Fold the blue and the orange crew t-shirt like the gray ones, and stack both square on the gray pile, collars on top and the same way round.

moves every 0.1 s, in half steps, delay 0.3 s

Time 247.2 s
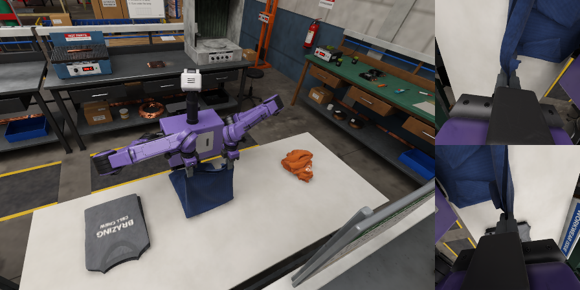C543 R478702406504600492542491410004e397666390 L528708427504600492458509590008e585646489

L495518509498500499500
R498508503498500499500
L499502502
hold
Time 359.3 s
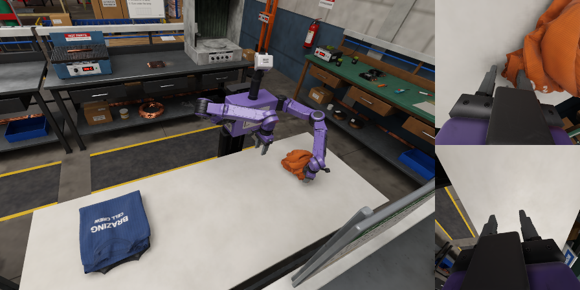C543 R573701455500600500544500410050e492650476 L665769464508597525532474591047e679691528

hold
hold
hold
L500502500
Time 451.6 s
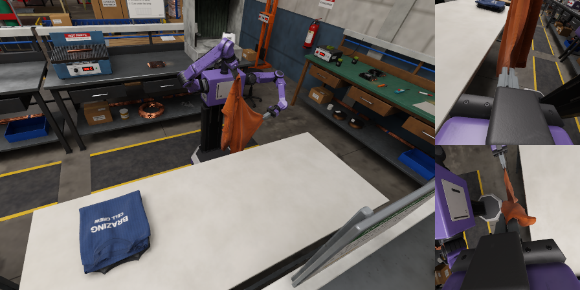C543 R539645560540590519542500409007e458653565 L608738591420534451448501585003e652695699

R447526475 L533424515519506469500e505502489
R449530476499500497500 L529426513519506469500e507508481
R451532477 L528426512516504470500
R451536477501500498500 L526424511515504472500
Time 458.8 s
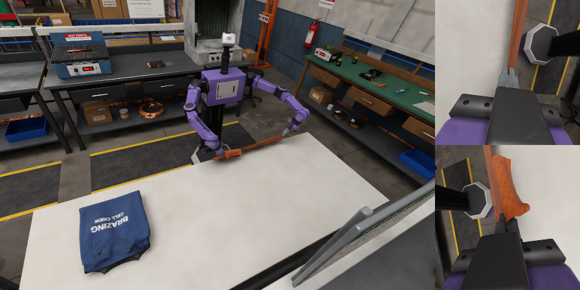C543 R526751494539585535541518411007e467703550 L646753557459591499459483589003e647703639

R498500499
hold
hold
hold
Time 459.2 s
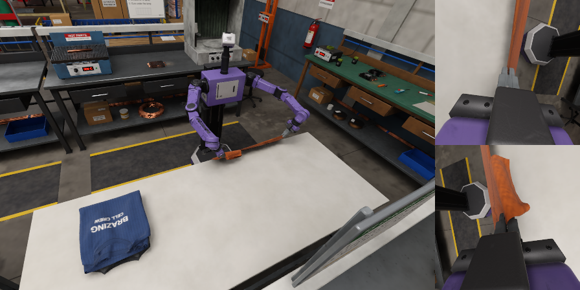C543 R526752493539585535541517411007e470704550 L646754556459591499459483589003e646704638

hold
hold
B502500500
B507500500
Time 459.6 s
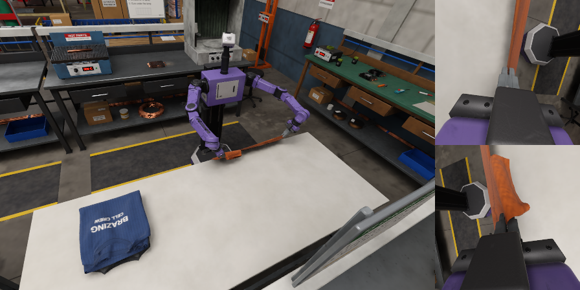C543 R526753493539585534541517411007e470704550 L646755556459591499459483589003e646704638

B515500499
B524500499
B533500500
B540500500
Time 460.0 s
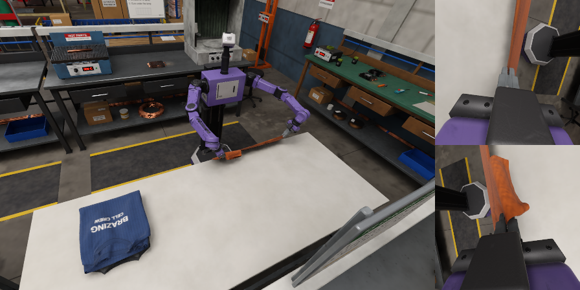C543 R527752491539585534541517410007e471704548 L647754554459591498459483589003e647704635

B547500500
B554500499
B560500500
B564500499
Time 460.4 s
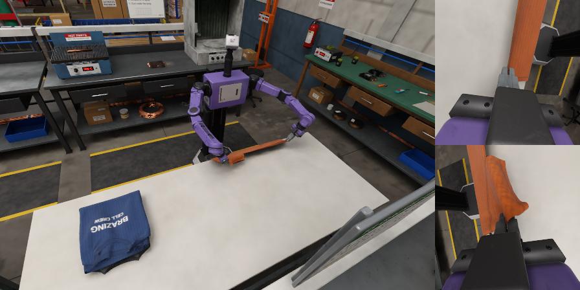C543 R533752479539585534541517410007e475704538 L653754541459591499459483589003e652704625

B568500499
B571500499
B572500500
B572500500
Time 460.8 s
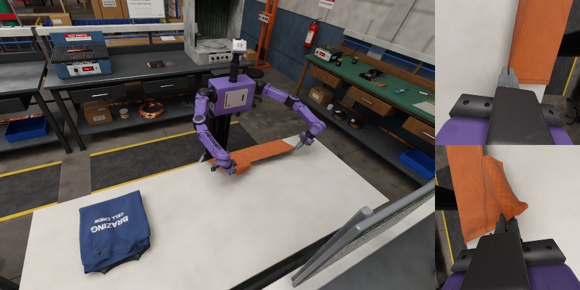C543 R543753455539585534541517410007e485704516 L663754518459591499459483590003e662704603

B572500500
B571500499
B568500499
B564500499
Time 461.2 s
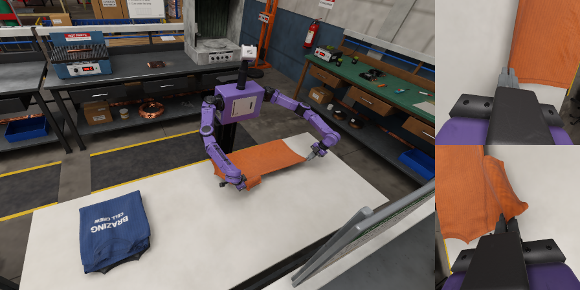C543 R555753428539585534541517410007e497704489 L675755491459591499459483590003e674704576

B559500500
B553500500
B546500500
B539500500
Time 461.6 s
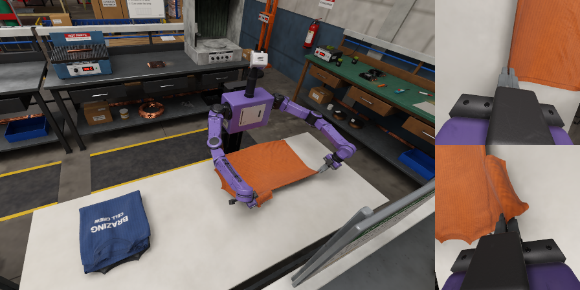C543 R567753402539585534541517410007e509704463 L687755465459591499459483590003e686704549

B532500500
B523500500
B515500499
hold
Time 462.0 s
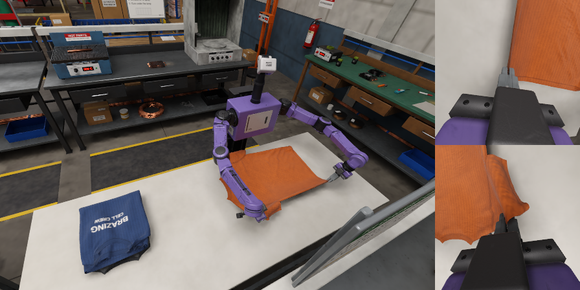C543 R575753385539585534541517410007e517704445 L695755448459591499459483590003e694704531

hold
hold
hold
hold
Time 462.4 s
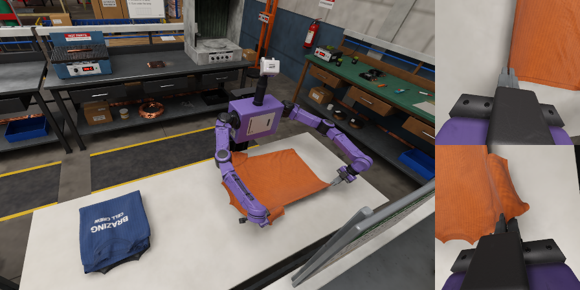C543 R576753380539585534541517410007e520704439 L697755443459591499459483590003e697704524

hold
hold
hold
hold
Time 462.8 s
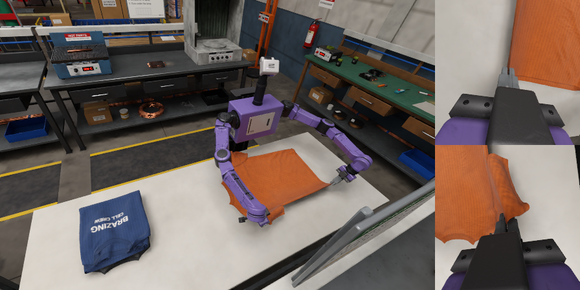C543 R576753381539585534541517410007e520704439 L697755443459591499459483590003e697704525

hold
hold
hold
R501500494496500500500 L501500494497502498500
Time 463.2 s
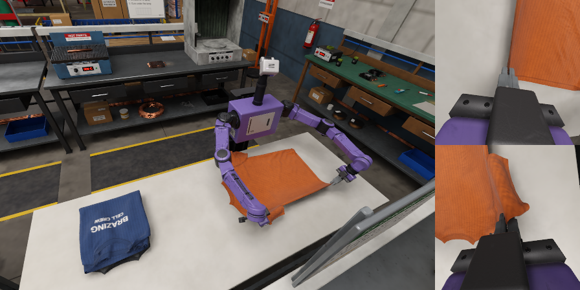C543 R576752381539585534541517410007e520704439 L696754443459591499459483590003e697704525

R503502488490502497500 L505502489492502498500
R509506477483504494500 L509506477487504494500
R512510470477506491500 L512510470484504492500
R513510463474506489500 L513510463482506491500
R512510461472506488500 L512510461479506492500
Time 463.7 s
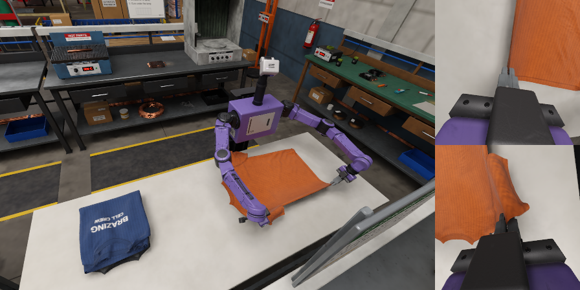C543 R577753380540586533541515410007e520704439 L697755442460592498460484590003e697704525

R512510461472506488500 L513510459477506491500
R512512461471506490500 L515510460477506491500
R514512462471506490500 L515512460477506491500
R515512460471506490500 L515512460477506491500
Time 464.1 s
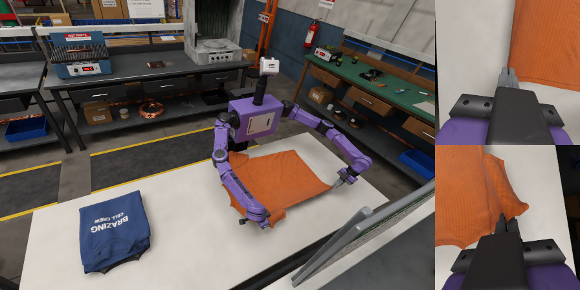C543 R578754375545587521538502408007e516705439 L698756437463592491462494592003e696705523

R513512459472506488500 L515512460477506491500
R514512462472506488500 L515510460477504491500
R511510467476506490500 L514508466479504492500
R509506473479504492500 L510506471484504492500
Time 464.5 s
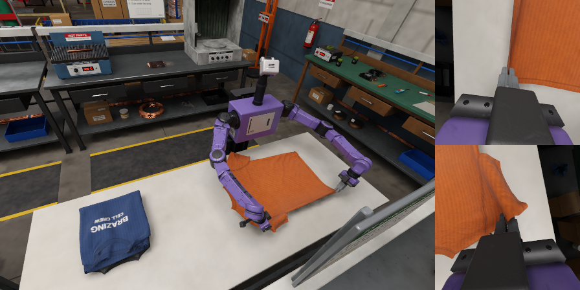C543 R581756369550586507535486407007e513706440 L701758431466592481465506593003e695707522

hold
R503502490 L503502490
hold
hold
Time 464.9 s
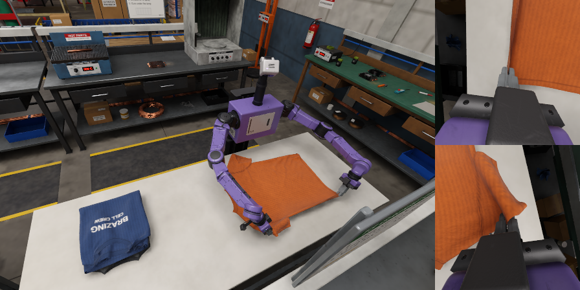C543 R582758364555583494532473409007e511708440 L703759426470591472468518593003e694708521

hold
hold
hold
hold
R497494505 L499498502
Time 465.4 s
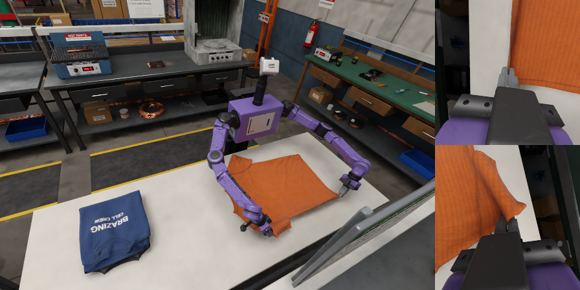C543 R583758363556583491531469410007e511708440 L703760425471591470469520593003e693709521

R494488513502500501500e484504504 L500496504
R491480523503500502500 L499494506
R488474530506500501500 L498490511
R488468535506500501500 L497488510503500499500
R489466538508500502500 L495488511
R489466538508500502500 L497488512
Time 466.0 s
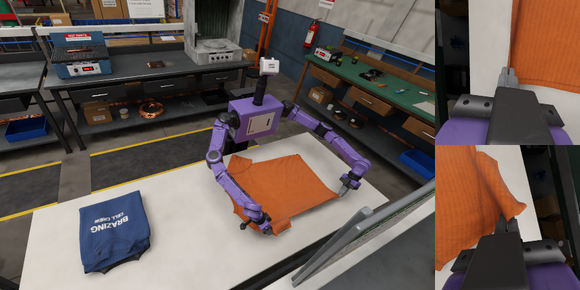C543 R582757365555583492531471410007e509708441 L703759425471591470469520593003e694709521

R488466539508500502500 L496488514503500499500
R488466539508500502500 L496488514503500499500
R486466538508500502500 L496488514
R486466538 L495488516503500499500
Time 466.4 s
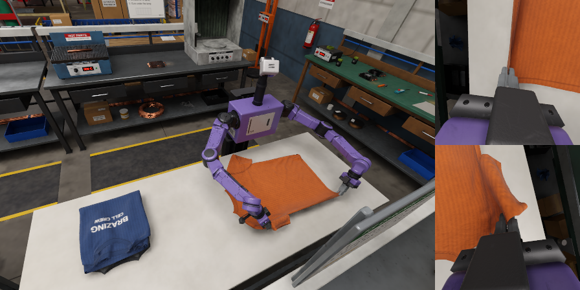C543 R580752370554584495531474409007e503707442 L702757427471591471469519593003e695708523

R488468539505500503500 L495488516
R487464541 L495486516
R488462542 L495484516498500499500
R487460541501500503500e465490516 L494482517
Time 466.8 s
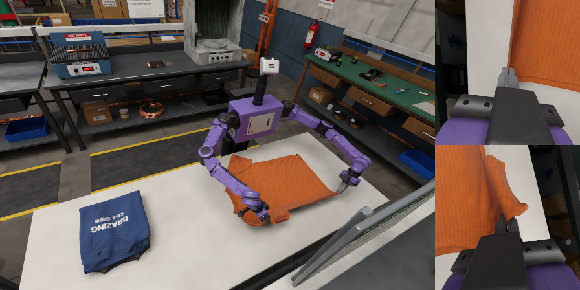C543 R578747376553585498531478408007e498704443 L702756429471592473468518593003e696707525

R487462541 L493482519497500498500
R487462541 L493484519
R487464541501500503500 L493486519499500497500
R487468541 L496488518499500497500
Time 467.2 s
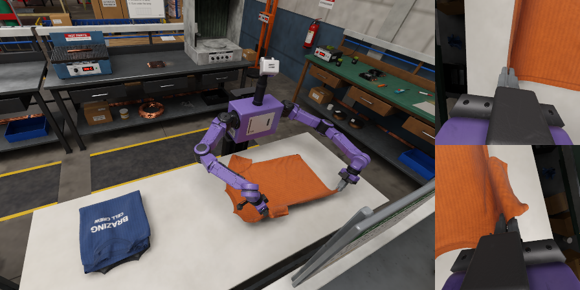C543 R577741383552585498531479407007e492701445 L701753431472592472468518593003e698707528

R488474542499500502500 L493488519
R487484541496500502500 L495492520495500497500
R488492542495500501500 L493496519493500496500
R487504541488500500500 L495502520488498493500
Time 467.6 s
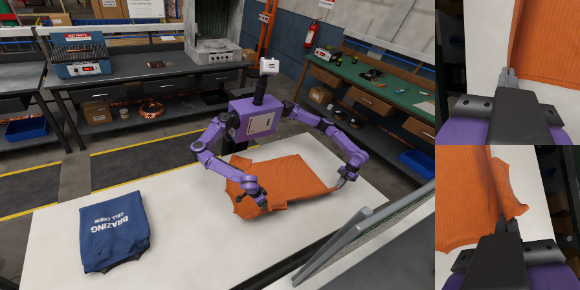C543 R575735389551586498531479407007e487700448 L700751434473592472469519593003e700706532

R487514541485500498500 L495508520485498491500
R487526541480500497500 L494514522483498490500
R487532541479502496500 L491516523480500490500
R487536541479502496500 L492516521480500490500
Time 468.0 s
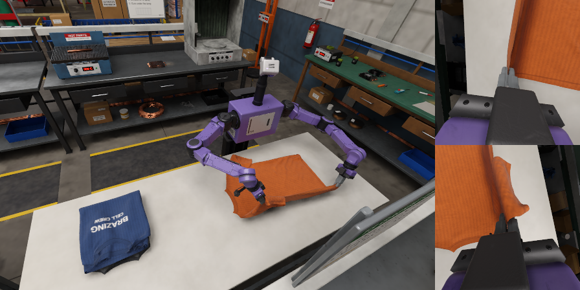C543 R573735395551586494531476408007e482698451 L699751437476592468469524592003e702707537

R488536539480502497500 L492518521480500490500
R488536539482500499500 L492516521482498491500
R489534538483500497500 L492516521484498492500
R489534538483500497500 L493516519484498492500
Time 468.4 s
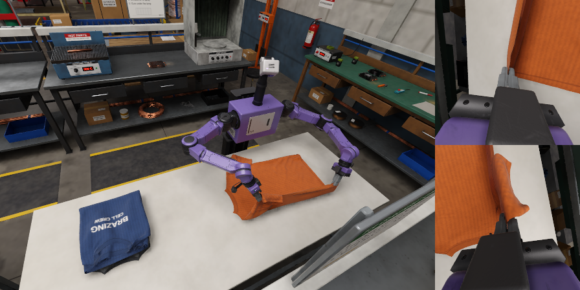C543 R571739401552584484530465411007e474699457 L698753440481589459470535589003e704709546

R489534538485502498500 L495516520484498492500
R488534539485502498500 L495516520485498491500
R489534538485502498500 L493516519485498491500
R487534537485500498500 L493518519485500493500
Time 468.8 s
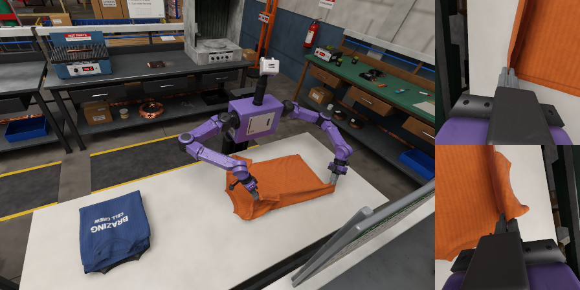C543 R569745407553581476529456415007e469699462 L697756443485586451471544585003e706710553

R487536537485500498500 L493518519485500493500
R488536535486500496500 L493518519485500493500
R490538536486502496500 L493518519484498492500
R488538535486502496500 L493518519484498492500
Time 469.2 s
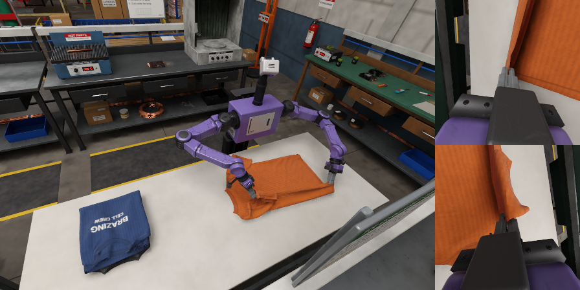C543 R567750412554579470528450418007e464698468 L696758446489582444472552581003e706710560

R488538535485502498500 L494518517484498492500
R490532529487500499500 L495516516488500493500
R493526524489500498500 L494512513490500494500
R496516514
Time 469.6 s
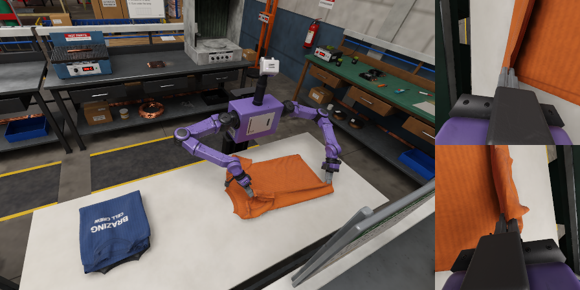C543 R565756418555575463526443422007e461698472 L695761449493578437474559576003e706710566

hold
hold
hold
L500500500
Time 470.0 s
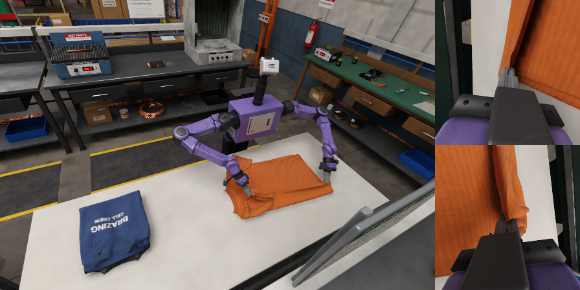C543 R564760421555573459525438425007e459698475 L694763451495574433475564573003e706709570

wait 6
R499504506 L500504504498500499500
R497510512497500501500 L497508510497500498500
R494520522496500500500 L494516517494498499500
R491526530493502500500 L493520524490498497500
R489530533492502498500 L491524527490498497500
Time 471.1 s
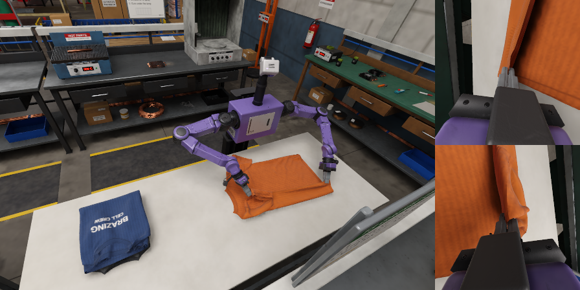C543 R564760422555572459525438426007e459697475 L694763451496574433476564573003e706709570

R489530533492502498500 L490524529491498495500
R490528531492500498500 L491522527491500495500
R492522525 L492516521
R495514516496500500500 L496512514
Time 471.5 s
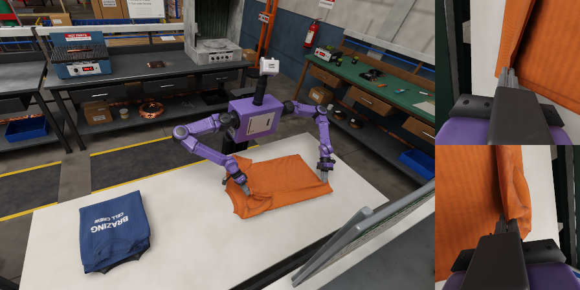C543 R563764426555571456525436427007e458697477 L693766455497571430476568570003e706708574

hold
hold
hold
hold
